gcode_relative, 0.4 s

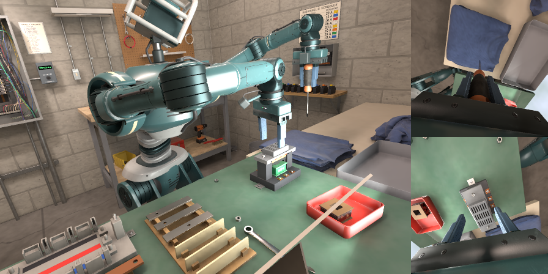R 402 61 144, -1 8 -100, -89 45 5, 66. L 431 372 267, 0 0 -100, 97 -24 0, 33. Base. Camera 643 -582 401, -58 75 -33, 81 58 -10

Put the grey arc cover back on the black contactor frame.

T1 G91 G1 X-1.4 Y-29.2 Z17.7 A13.8 B14.3 C-32.6 S66.3
T2 G91 G1 X0.0 Y0.0 Z0.0 A0.0 B0.0 C0.0 S0.0
